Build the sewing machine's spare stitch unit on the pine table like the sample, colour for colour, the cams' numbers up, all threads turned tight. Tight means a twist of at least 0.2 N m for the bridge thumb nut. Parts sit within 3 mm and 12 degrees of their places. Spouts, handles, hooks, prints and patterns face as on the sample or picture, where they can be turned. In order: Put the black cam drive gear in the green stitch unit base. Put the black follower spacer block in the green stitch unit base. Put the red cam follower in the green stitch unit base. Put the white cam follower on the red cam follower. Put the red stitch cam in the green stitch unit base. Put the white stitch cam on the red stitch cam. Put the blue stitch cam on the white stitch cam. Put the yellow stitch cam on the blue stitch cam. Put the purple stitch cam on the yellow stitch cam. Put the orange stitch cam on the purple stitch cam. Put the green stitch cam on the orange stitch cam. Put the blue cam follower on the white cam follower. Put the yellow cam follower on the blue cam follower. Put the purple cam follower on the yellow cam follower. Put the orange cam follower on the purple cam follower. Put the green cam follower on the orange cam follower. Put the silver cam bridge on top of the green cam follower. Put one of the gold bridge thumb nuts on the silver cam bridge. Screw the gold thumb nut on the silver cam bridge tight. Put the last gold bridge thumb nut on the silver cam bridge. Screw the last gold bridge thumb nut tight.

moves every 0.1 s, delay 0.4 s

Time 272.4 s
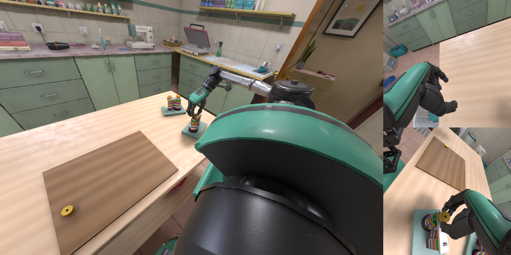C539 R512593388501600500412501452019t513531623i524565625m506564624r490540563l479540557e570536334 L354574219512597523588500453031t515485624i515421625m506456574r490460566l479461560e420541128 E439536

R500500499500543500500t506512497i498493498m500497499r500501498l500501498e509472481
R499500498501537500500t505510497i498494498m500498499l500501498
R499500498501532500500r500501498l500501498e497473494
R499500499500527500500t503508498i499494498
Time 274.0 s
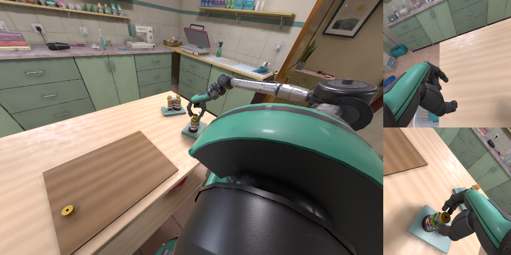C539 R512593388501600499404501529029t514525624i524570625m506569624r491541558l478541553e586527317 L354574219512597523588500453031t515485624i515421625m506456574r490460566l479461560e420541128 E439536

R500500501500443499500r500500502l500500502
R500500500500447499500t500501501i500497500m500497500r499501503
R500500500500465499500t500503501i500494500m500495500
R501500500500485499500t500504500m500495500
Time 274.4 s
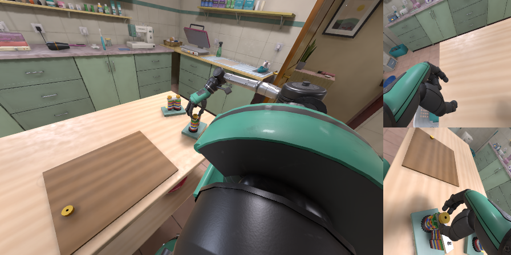C539 R512593388499600500412499452030t515525624i524570625m506570625r491539563l479539558e575535330 L354574219512597523588500453031t515485624i515421625m506456574r490460566l479461560e420541128 E439536

R501501500i499498499m500498499
Rt501508498i499496499m500497499r500501499l500500499
Rt501513496i499494498m500495498r500500497l501500497
Rt502514496i499493498m500494498
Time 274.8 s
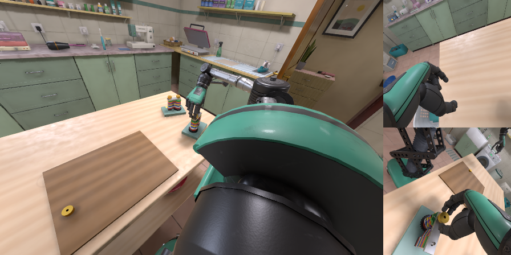C539 R512593388499600499457499410025t515526625i524566626m506566625r490540566l479539559e559537340 L354574219512597523588500453031t515485624i515421625m506456574r490460566l479461560e420541128 E439536

R501500500500504499500t502514496i499492498m500494498r500500497
R501500500500524499500r500500497l501500498
R501500499500545500500l500500498
R501500499501556500500t502514496m500494498r500500497l500500498e545494471
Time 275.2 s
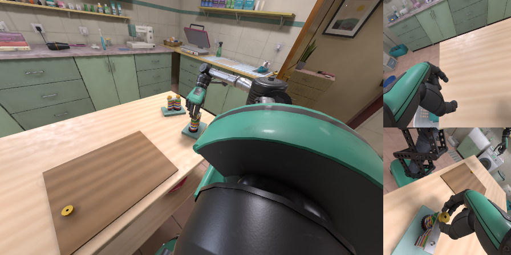C539 R512593388499600499458499409020t515529624i524565625m506564625r490540564l479539558e558537341 L354574219512597523588500453031t515485624i515421625m506456574r490460566l479461560e420541128 E439536

R501500499500558500500t502516496i498492498l500500498
R501500499500558501500t503516495m499493497r500501497l500501498
R501501499500557501500l500501498e536488461
R500500499501554500500t504514496i499493498m500494498r500501498l500501498
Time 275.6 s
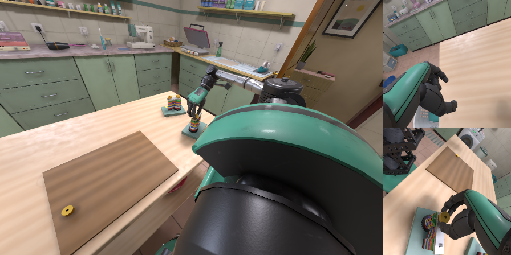C539 R512593388501600500424500435019t514530624i524564625m506563625r490540561l479539555e565536337 L354574219512597523588500453031t515485624i515421625m506456574r490460566l479461560e420541128 E439536

R500500500501549500500t504512497m500495498r500501498
R500501500501543500500l500501499
R500501499500537500500i499494498r500501499l500501499
R500500499500531501500t502511497r500502499e495472495
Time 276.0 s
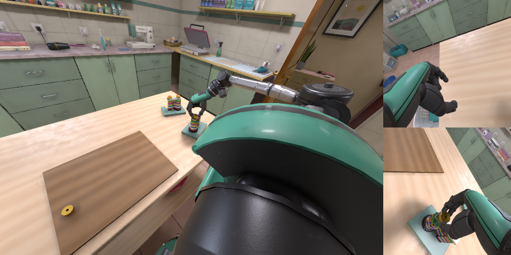C539 R512593388501600499401501514019t514530624i524564625m506563624r490541558l478540553e582532323 L354574219512597523588500453031t515485624i515421625m506456574r490460566l479461560e420541128 E439536

R499500499500526501500t502509498i499495499m500496499r500501500
R499500500500516500500t501503500i500498500m500499500
R500500500500505500500t501500500i500501500m500501500r500499500
R500501500500491500500t501499500r500499500
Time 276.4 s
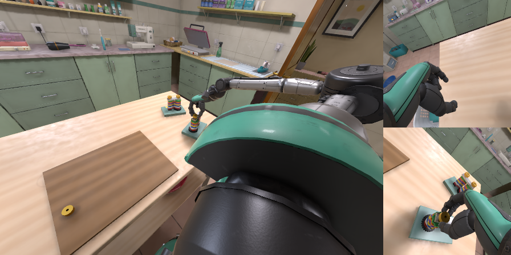C539 R512593388501600499426501568019t515530624i524564625m506563624r490542556l478542551e586520315 L354574219512597523588500453031t515485624i515421625m506456574r490460566l479461560e420541128 E439536

R500501500500479500500t501499500i500502500m500502500
R500500500500472500500t500498500i500502500m500502500
R500500500500468500500t500497500i500503500m500503500
R500500501500462500500
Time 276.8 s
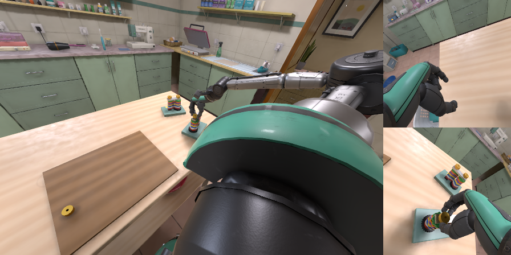C539 R512593388500600499439501579022t514528624i524565625m506565625r490542556l478542551e584514314 L354574219512597523588500453031t515485624i515421625m506456574r490460566l479461560e420541128 E439536

R500499501500456500500r500499504l500499501
R500499501500450500500m500501500l501498505
R500500501500446500500r500499507l500499504
R500500501500444500500m501501500l501498504
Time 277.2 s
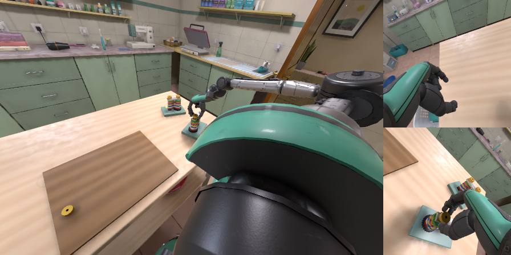C539 R512593388501600499412501547027t515526624i524568625m506567625r490541556l478542551e586522316 L354574219512597523588500453031t515485624i515421625m506456574r490460566l479461560e420541128 E439536

R500500500500443500500r500500504l501499504
R500500500500443500500l501499504
R500500500500447499500t500503500i500498500m500498500r500500502
R500500501500466499500t500505500i500495500m500496500
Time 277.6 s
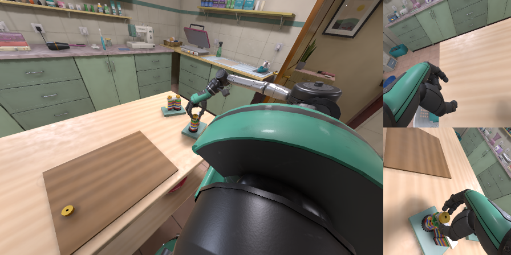C539 R512593388500600500403500474029t515525624i524569625m506569625r491540562l478540555e579533326 L354574219512597523588500453031t515485624i515421625m506456574r490460566l479461560e420541128 E439536

R500501501500486499500
Rt500501500i499500500m500501500
R501500500500505499500t501505498i499498499m500499499r499500499
R501500500500524499500t501508498i499496499m499498499r500500497l500500497
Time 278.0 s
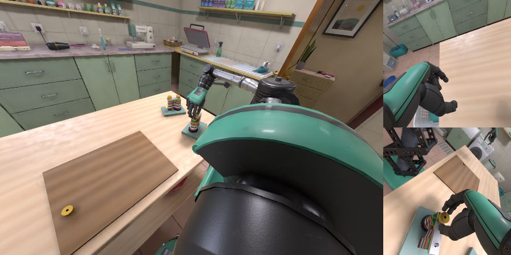C539 R512593388499600499450499414027t515526624i524568625m507568625r491540565l479539559e562537339 L354574219512597523588500453031t515485624i515421625m506456574r490460566l479461560e420541128 E439536

R501501499500543499500r500500497l501500497
R501500499500554500500t501508499i499495499m500497500r500500497e543494471
R501500499500557500500t502509497i499494498m500497499r500500497l501501497
R501501499500557500500t503511497i499493498m500496499
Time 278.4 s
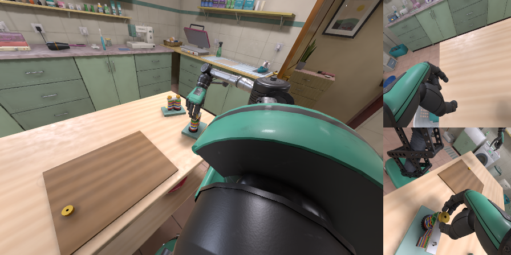C539 R512593388500600499448499414022t515529624i524566625m507566624r490540565l479539559e559537340 L354574219512597523588500453031t515485624i515421625m506456574r490460566l479461560e420541128 E439536

R500501499501556500500t503514496i499493498m500495498r500500497l500500498
R500500499501553501500t503515496i499492498m500494498r500500497l500500498
R500500499501548501500t503517495i499491498l500500498e516476474
R500500499500542500500r500501498l500501498
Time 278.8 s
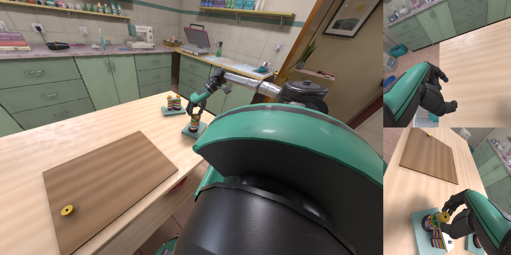C539 R512593388501600499403501475020t514530624i524565625m506565624r490540561l480539555e575534330 L354574219512597523588500453031t515485624i515421625m506456574r490460566l479461560e420541128 E439536

R499500499500536500500t504517495m500494498
R499500499501531500500t504516495i498491497l500501499
R499500499501526500500t503512496i498493498m500495498
R499500500500516501500t501504499i499498499m500498499
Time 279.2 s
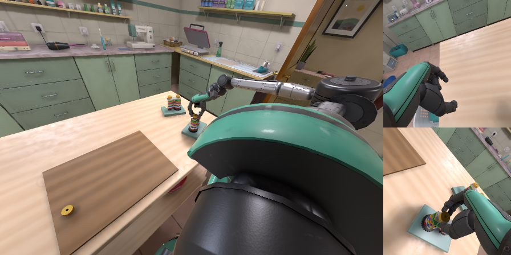C539 R512593388501600499412501547019t514531624i524565625m506564624r491540558l479540553e586526317 L354574219512597523588500453031t515485624i515421625m506456574r490460566l479461560e420541128 E439536

R499500500500504501500t500499500i500501500m500501500l500499500
R500500500500490500500i501502500m500502500
R500500500500479500500t501499500i501502500m500502500
R500500500500472500500t500498500i500503500m500503500
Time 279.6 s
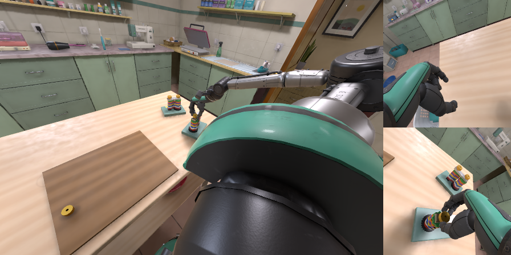C539 R512593388501600500439501579019t513530624i524565625m506564624r491541557l479541551e583512314 L354574219512597523588500453031t515485624i515421625m506456574r490460566l479461560e420541128 E439536

R500500501500468500500t500498500
R500500501500462500500
R500500500500456500500t500498500m500499500r500500501l501500501
R500500500500450500500m500500501r500499502
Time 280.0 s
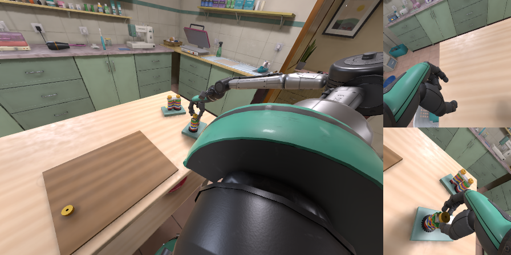C539 R512593388500600500425500567024t514528624i525567625m506566624r491541557l478540552e584514315 L354574219512597523588500453031t515485624i515421625m506456574r490460566l479461560e420541128 E439536

R500500501500446500500t501498500r500499506l500500504
R499499501500444500500m500502500l500499504
R500500501500444500500m500501500
R500500501500444499500r500500502l500500502
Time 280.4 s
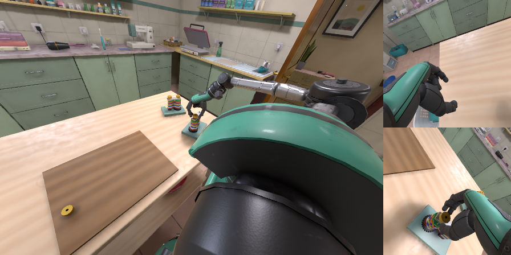C539 R512593388500600500401500514028t514526624i524569625m506568624r491541558l479540552e584528319 L354574219512597523588500453031t515485624i515421625m506456574r490460566l479461560e420541128 E439536

R500500501500447499500t501502500i499498500m500498500r499501503l500500504
R500500500500465499500t501504500i499496500m500496500
R501501500500485499500m500496500
Ri500496500m500496500
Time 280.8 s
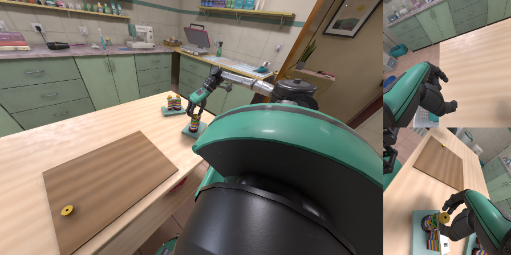C539 R512593388499600500422499437030t514525624i524569625m506569625r491540563l479539556e571535333 L354574219512597523588500453031t515485624i515421625m506456574r490460566l479461560e420541128 E439536

Rt500499500i500501500m500501500
Rt501506499i500497499m500498499r500500499l500500499
Rt501514496i499493498m500494497r500500497l501500497
Rt502518495i499491498m500491497
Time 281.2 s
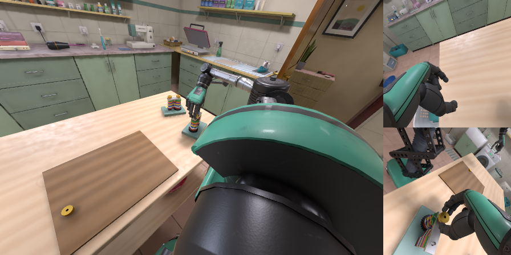C539 R512593388499600499455499411023t515528624i523566625m506565625r490541566l478539560e559537340 L355574219512597523588500453031t515485624i515421625m506456574r490460566l479461560e420541128 E439536

Rr500500497l501501497
Ri499490497m499492497r500500497l501501497
Rt502517495
Rr500500497l500500498
R501499500l500500498
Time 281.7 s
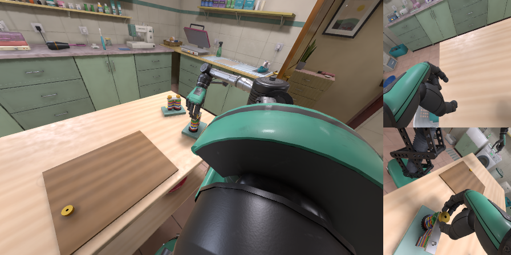C539 R512593388499600499455499411020t515530623i524565625m506564624r490540564l479539557e559537341 L354574219512597523588500453031t515485624i515421625m506456574r490460566l479461560e420541128 E439536

Rr500501497l500500498
hold
R501500500500512500500r500501498l500501498
R502500499501535499500
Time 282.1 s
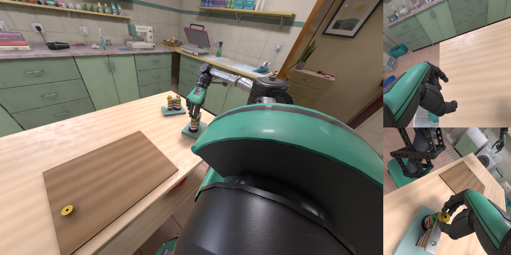C539 R512593388500600499455499411019t515530624i524565625m505564624r490540560l479540554e559537341 L354574219512597523588500453031t515485624i515421625m506456574r490460566l479461560e420541128 E439536

R502500499501551499500r500501498
R502500499500556500500e544491467
R501500499500557501500
R501500499500557501500
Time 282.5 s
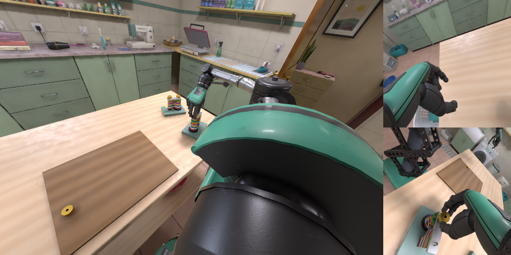C539 R512593388500600499444500417019t514531624i524565625m505563624r490541558l478540552e560537340 L355574219512597523588500453031t515485624i515421625m506456574r490460566l479461560e420541128 E439536

R501500499500555501500
R501500499501551501500e520478471
R500500499501545500500
R500500499500539500500t505516495i498490497m501493498r500501499l500501500
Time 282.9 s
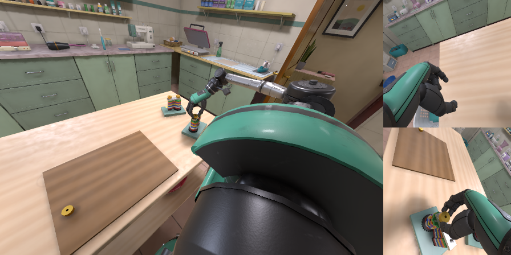C539 R512593388501600500401501485019t513531623i524565625m505563624r490542556l478541551e577533328 L354574219512597523588500453031t515485624i515421625m506456574r490460566l479461560e420541128 E439536

R500500499500533500500
R500500499501529500500
R499500499501521501500t501508498i499495499m500496499
R499500499500510501500t499500500i500499500m499500500r500499500l500499500
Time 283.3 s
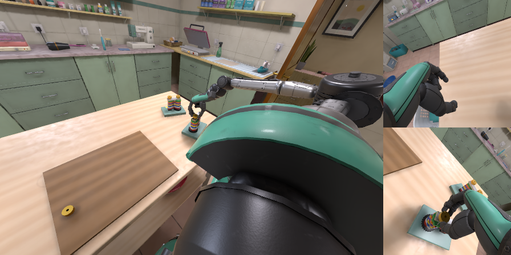C539 R512593388501600499415501553019t514531623i524565625m505563624r490542556l478541551e586524316 L354574219512597523588500453031t515485624i515421625m506456574r490460566l479461560e420541128 E439536

R500501500500497500500t499499500i500501500m499501500
R500501500500485500500t500499500i500502500m500502500
R500500500500476500500t500499500i500502500m500502500
R500500500500469500500t500498500i500502500m500503500
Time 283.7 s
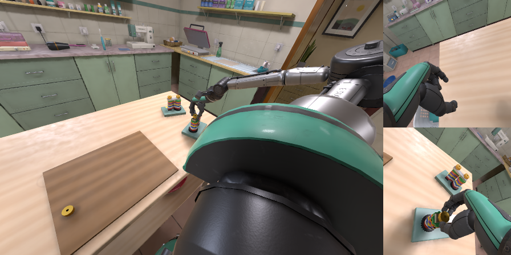C539 R512594388500600500439500580020t515530624i524565625m506564625r490543556l478542551e582510315 L354574219512597523588500453031t515485624i515421625m506456574r490460566l479461560e420541128 E439536

R500500500500464500500
R499500500500458500500t500498500r500500501l501500501
R499499501500452500500t501498500m500501500r500498503
R500499501500447500500t501498500r500499506l501499505
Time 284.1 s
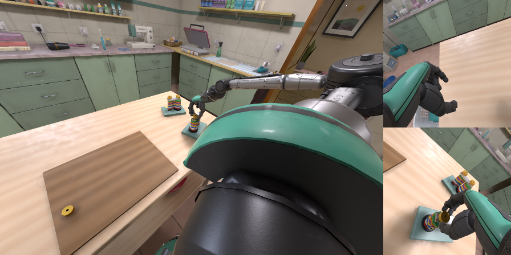C539 R512594388500600499422501562024t514528624i524568625m506566625r490542556l478541551e584515315 L354574219512597523588500453031t515485624i515421625m506456574r490460566l479461560e420541128 E439536

R500500501500445500500i499500500m501501500r500499504l500499504
R500500501500444500500r500500503l501498504
R500500501500443500500t500499500r500501504l500499504
R500500500500443499500
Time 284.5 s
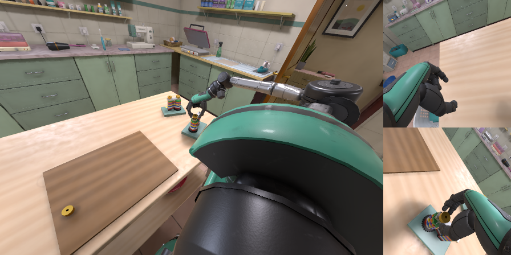C539 R512593388500600499400500503028t514526624i524569625m506568625r490541558l478541552e583529321 L354574219512597523588500453031t515485624i515421625m506456574r490460566l479461560e420541128 E439536

R500500500500455499500t500504500i500496500m500496500r500500504l500500503
R500501500500477499500
R501501500i500496500m500496500
R502500500t500499500i500501500m500501500
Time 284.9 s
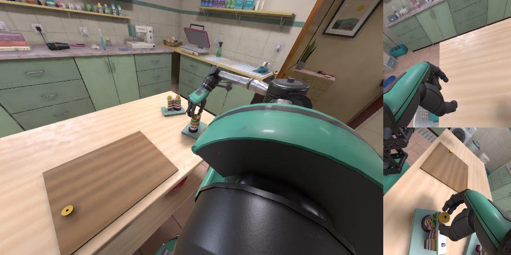C539 R512593388499600500431499428029t515525624i523569625m507569625r490541563l479539558e568535335 L354574219512597523588500453031t515485624i515421625m506456574r490460566l479461560e420541128 E439536

R502500500500513499500t501506499i500497499m500498499r499500499l500501499
R501501500500534499500t502513497i499493498m499494498r499500497l501500497
R501501500501550499500t502518495i499491498m499491497l501500497e540493475
R501500499501556500500r500500497l501501497
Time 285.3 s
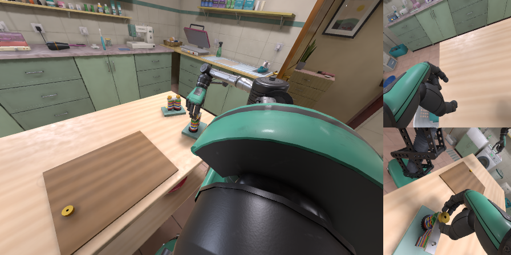C539 R512593388499600499456499410023t515528624i524566625m507565625r491541566l479539560e559537341 L354574219512597523588500453031t515485624i515421625m506456574r490460566l479461560e420541128 E439536

R501500499500557501500t502516495i498490497m500491497r500500497l501501497
R501500499500558501500
R500500500500556500500t502517495r500500497l500500498
R501500500501552500500m500492497l500500498
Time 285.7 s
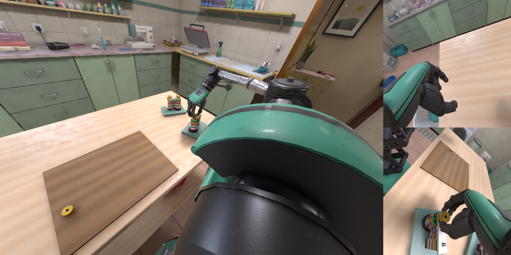C539 R512593388501600500417501445019t515531624i524565625m506564624r490540564l479539557e568535335 L354574219512597523588500453031t515485624i515421625m506456574r490460566l479461560e420540128 E439536

R501500500501546500500r500501497l500500498
R501500500501539501500e501466486
R501500500500533501500t502515495i499491498m500493498r500501498l500501498
R501500500500529500500r500501498
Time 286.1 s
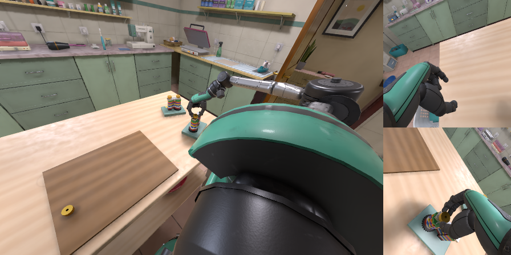C539 R512593388501600499403501523019t514530624i523564625m506564624r490540560l479540554e583528321 L354574219512597523588500453031t515485624i515421625m506456574r490460566l479461560e420541128 E439536

R500500500500521500500t501507498i499495499m500496499r500500499l500501500
R500500500500510500500t499500500i499500500m500499500r500500501l500499501
R500501500500497500500t500499500i499501500m500501500l500499501
R501501500500485500500t500499500i500502500
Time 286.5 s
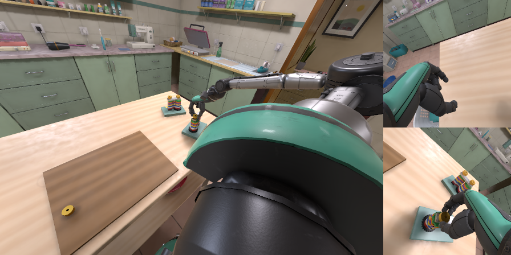C539 R512594388500600499429501571019t515531624i524565625m506564625r490541557l478540552e584515315 L354574219512597523588500453031t515485624i515421625m506456574r490460566l479461560e420541128 E439536

R501501500500476500500t500499500i500502500m500502500
R501500501500470500500t500498500i500502500m500503500
R500500500499464500500t500498500i500502499m500503499
R499499500500458500500
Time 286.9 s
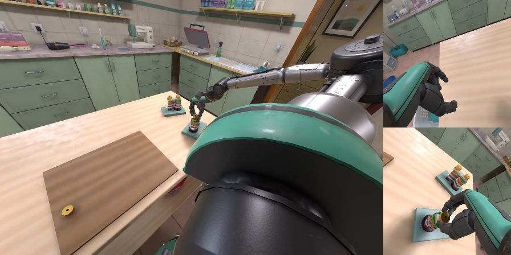C539 R512594388501600500435501576022t514529624i523566625m506565625r490541558l478540552e581508315 L354574219512597523588500453031t515485624i515421625m506456574r490460566l479461560e420541128 E439536

R499499500500452500500
R499500501500447500500t500498500i500499500r500500502l501499502
R500500501500445500500i500500501m500500501l501498503
R500500501500444500500m500501501r500497504l501499505
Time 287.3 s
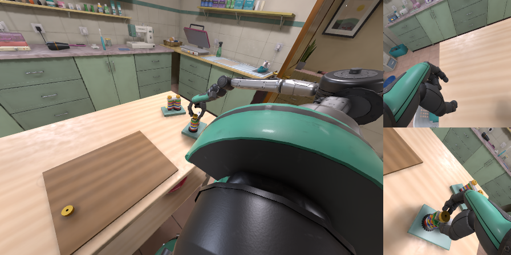C539 R512594388501600499408501538027t514527624i524569625m507568625r490541558l478540552e585522316 L354574219512597523588500453031t515485624i515421625m506456574r490460566l479461560e420541128 E439536

R500500501500443500500r500498504
R500500501500443499500
R500500500500455499500t501504500i500494500m500495500r500501504l500501503
R500501500500477499500
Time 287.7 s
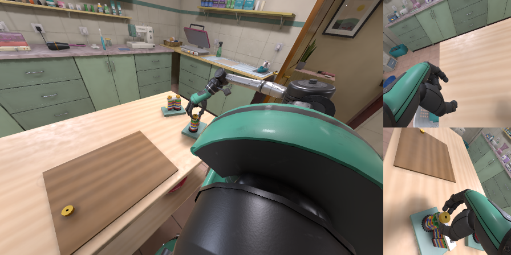C539 R512593388500600500407500463029t514525624i524569625m507569625r490541560l479538555e577532328 L354574219512597523588500453031t515485624i515421625m506456574r490460566l479461560e420541128 E439536

R501501500500493499500m500495500
Rt500501500m500499500
R502500500500500499500t501505499i499495499m500498499r500500498l500500498
Rt501511497i499493498m500496498r500500497
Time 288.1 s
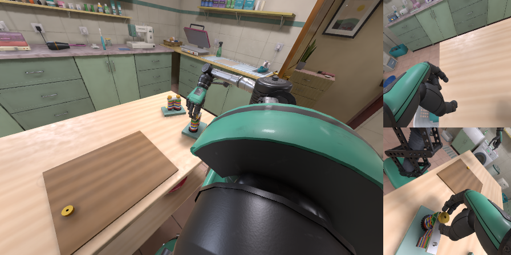C539 R512593388499600499454499411025t515527624i524567626m507567625r490540565l479539559e560537340 L354574219512597523588500453031t515485624i515421625m506456574r490460566l479461560e420541128 E439536

Rt501512497m499495498l501500497
R501500500500512500500i499493498r500500497l501501497
R501501500501534500500t501510497r500500497
R501501500501551500500t502512497i499491498m500493498r500500497l500500498
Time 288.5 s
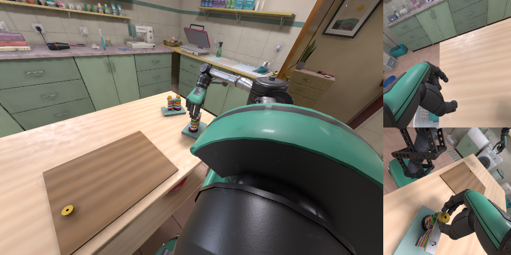C539 R512593388499600499456499410021t515529624i524565626m506565625r490540565l479539559e558537341 L354574219512597523588500453031t515485624i515421625m506456574r490460566l479461560e420541128 E439536

R501500500500557500500t502514496i499490497m500492497r500500497l500500498e543490469
R501501500500557500500t503515496l500500498
R501501500500557501500i498490497r500501497l500501498
R501501500500555501500t502514496i498491497l500501498
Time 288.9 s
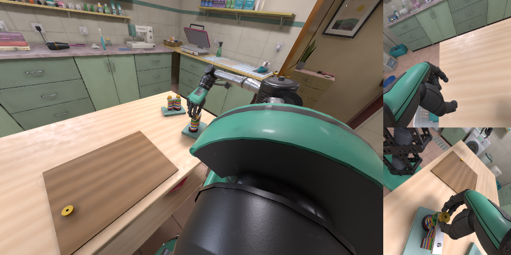C539 R512593388500600500430500428019t514530623i524565626m506564625r490540561l479540556e564536338 L354574219512597523588500453031t515485624i515421625m506456574r490460566l479461560e420541128 E439536

R501501500500552500500t502513497i498492498m500494498l500501498
R501501500501546500500t502512497r499501499
R501501500501540500500t502511497l500501499e500465486
R501501500501534500500t501510497m500495498r499501499
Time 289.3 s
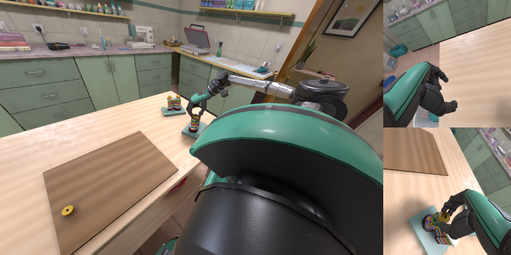C539 R512593388501600499400501503019t515530624i524564625m506564625r490541558l479541553e580531325 L354574219512597523588500453031t515485624i515421625m506456574r490460566l479461560e420541128 E439536

R501501500500529500500t501509498i499493498m500495499r500501499
R500501500500520500500t500505499i499496499m500498499
R500501500500510500500t500501500i499500500m500499500r500500501
R501501500500497500500t500499500i500501500m500501500r500499501
